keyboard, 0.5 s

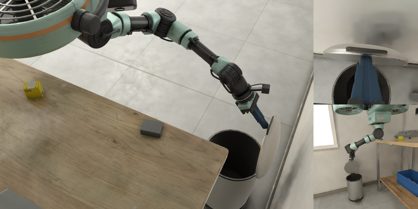R 369 965 714, 58 77 -27, -45 2 -89, 0. Camera 1558, -1 77 64, 100 1 0

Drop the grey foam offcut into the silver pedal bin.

> d41 r3 s21
